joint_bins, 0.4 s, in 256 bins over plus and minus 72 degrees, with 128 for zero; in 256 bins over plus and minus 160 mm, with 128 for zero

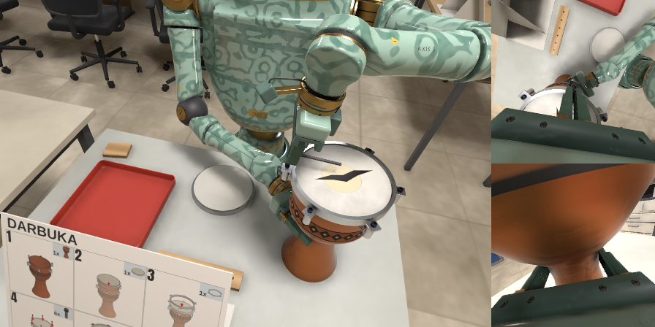R joints 32 -5 -64 76 -36 -16 -117, 483 224 129, 63 77 -11, 77 -64 0, 82. L joints 114 36 -92 102 139 -105 14, 482 124 339, 1 -13 -99, -100 -9 1, 5. Torso joints 294. Base. Camera 894 113 732, -68 -13 -72, -24 97 5

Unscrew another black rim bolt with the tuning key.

128 128 128 128 128 128 128 167 142 121 111 127 130 134 181 0 128 128 128 128
